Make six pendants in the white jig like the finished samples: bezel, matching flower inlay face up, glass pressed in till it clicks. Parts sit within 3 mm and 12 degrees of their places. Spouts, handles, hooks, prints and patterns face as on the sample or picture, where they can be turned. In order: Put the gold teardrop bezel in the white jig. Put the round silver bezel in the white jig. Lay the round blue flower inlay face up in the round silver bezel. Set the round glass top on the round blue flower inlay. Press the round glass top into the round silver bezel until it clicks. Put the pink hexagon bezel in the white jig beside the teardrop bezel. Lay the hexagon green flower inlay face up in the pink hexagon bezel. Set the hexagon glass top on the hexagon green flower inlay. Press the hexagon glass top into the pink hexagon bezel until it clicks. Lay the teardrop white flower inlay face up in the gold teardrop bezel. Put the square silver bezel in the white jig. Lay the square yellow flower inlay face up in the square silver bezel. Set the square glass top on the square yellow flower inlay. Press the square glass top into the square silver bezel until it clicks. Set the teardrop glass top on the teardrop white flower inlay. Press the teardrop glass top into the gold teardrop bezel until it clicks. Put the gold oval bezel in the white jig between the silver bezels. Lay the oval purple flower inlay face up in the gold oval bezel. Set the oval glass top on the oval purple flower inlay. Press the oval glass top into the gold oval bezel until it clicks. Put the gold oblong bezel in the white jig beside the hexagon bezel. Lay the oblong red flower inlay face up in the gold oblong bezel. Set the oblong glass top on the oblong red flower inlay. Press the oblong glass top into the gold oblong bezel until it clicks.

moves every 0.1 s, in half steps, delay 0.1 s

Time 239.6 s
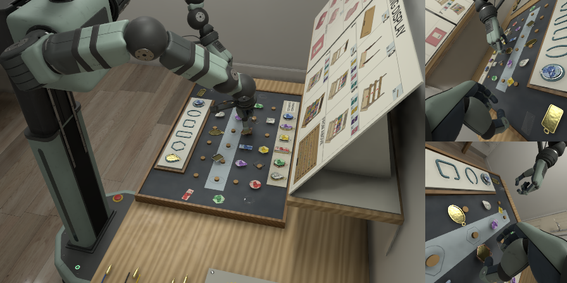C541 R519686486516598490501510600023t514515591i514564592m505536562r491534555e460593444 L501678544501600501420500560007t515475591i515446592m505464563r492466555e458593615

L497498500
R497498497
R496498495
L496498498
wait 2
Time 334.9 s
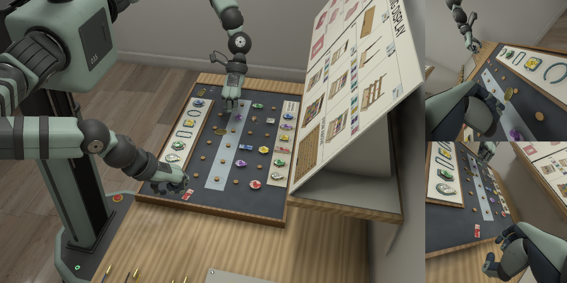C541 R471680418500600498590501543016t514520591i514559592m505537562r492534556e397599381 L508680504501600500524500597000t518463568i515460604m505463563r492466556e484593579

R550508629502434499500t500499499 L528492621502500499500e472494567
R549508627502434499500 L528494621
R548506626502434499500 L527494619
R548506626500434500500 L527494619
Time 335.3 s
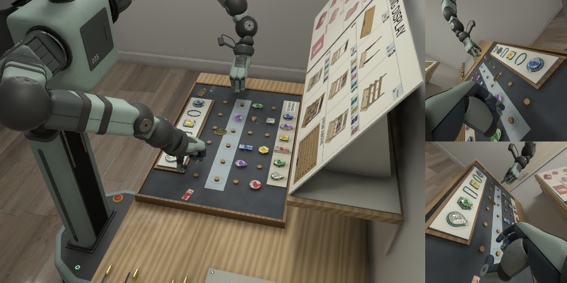C541 R483682444500600499561501580019t514518590i514561592m505537562r492534556e426592393 L515679528501600500524500597000t518463568i515460604m505463563r492466556e478591592

R549508627500434500500 L526494618
R549510625500436500500 L524494609501498502500
R547512622500438500500 L518494583
R543512614502440499500 L510496551
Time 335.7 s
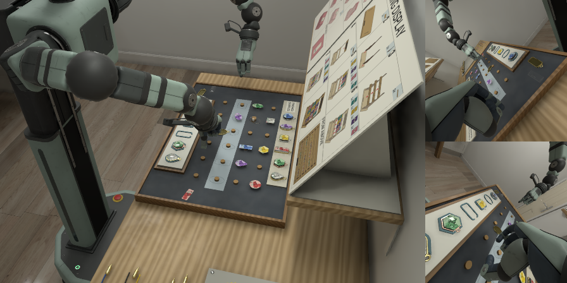C541 R493684470500600499518501598018t514518590i514561592m505537562r492534556e449593414 L520678552501600500523500597000t518463568i515460604m505463563r492466556e474591599

R531514583502454499500 L504496520
R519512552502472499500
R506510521500488500500
R501506504
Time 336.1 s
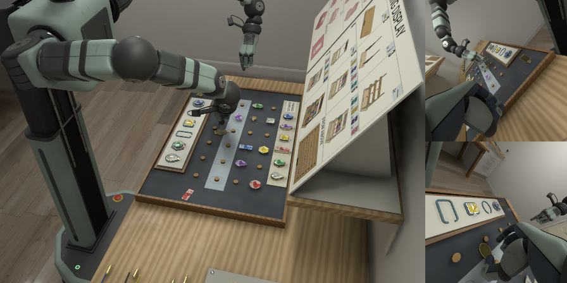C541 R500687486500600499489501599018t514518590i514561592m505537562r492534556e458597429 L522678557500600500523500597000t518463568i515460604m505463563r492466556e473591599

R497502497 L496498498
hold
hold
hold
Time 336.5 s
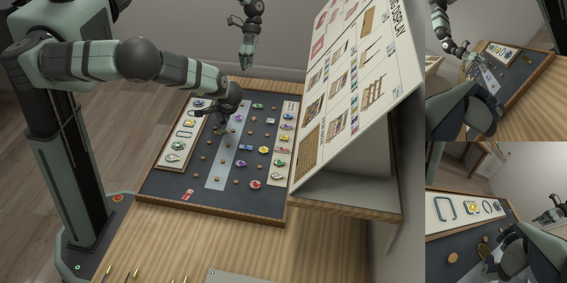C541 R500687486500600499488501599018t514518590i514561592m505537562r492534556e458598429 L521678556501600500523500597000t518463568i515460604m505463563r492466556e473591599

hold
hold
L496498495
R496498495 L496496495
L496496495
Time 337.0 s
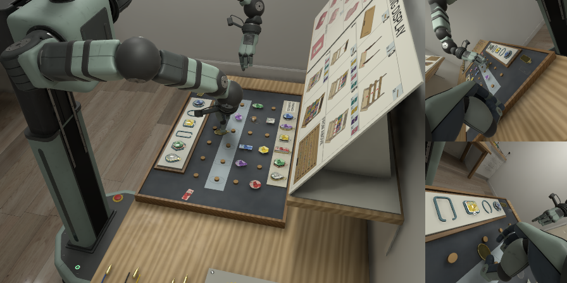C541 R500687486500600499488501599018t514518590i514561592m505537562r492534556e458598429 L521678556500600500523500597000t518463568i515460604m505463563r492466556e473591599

hold
hold
hold
R497514500
R498530501
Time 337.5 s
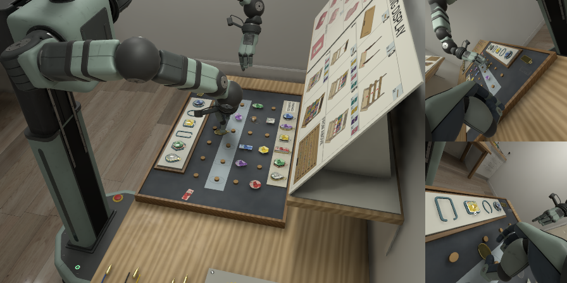C541 R500687486500600499488501599018t514518590i514561592m505537562r492534556e458598429 L521678556500600500523500597000t518463568i515460604m505463563r492466556e473591599

R497534500503502500500e508534504
R497528500e506530501
R497518500e504522502
R497510500e504516505
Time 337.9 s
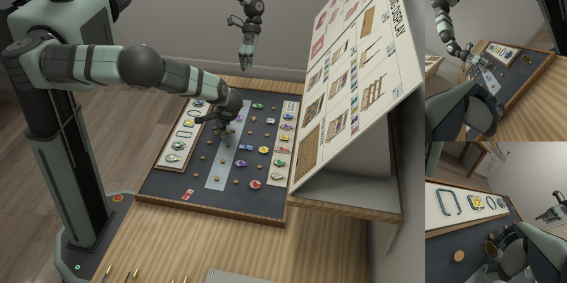C541 R500694486500600500489500599018t514518590i514561592m505537562r492534556e459603429 L521678556500600500523500597000t518463568i515460604m505463563r492466556e473590599

R497504500
hold
hold
Rt500502500i500499500
Rt500505500i500495500
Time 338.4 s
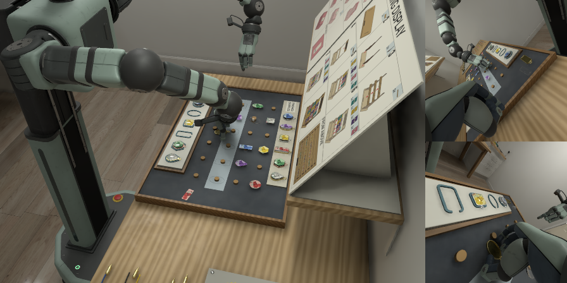C541 R500695486500600501489499599018t514518590i514561591m505537562r492534556e459604429 L521678556500600500523500597000t518463568i515460604m505463563r492466556e473590599

hold
hold
Ri501496500
Rt500498500i500499500
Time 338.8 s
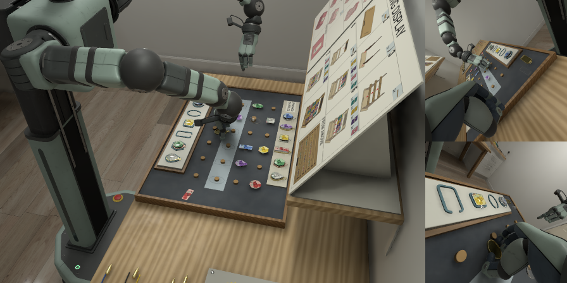C541 R500695486500600501489499599012t514522590i514557591m505537562r492534556e459604429 L521678556500600500523500597000t518463568i515460604m505463563r492466556e473590599

Rt500499499i500498499m500500499r500500499
Rt500502499i500497499m500500497r500500497
hold
Rt501503499i501496499m500500497
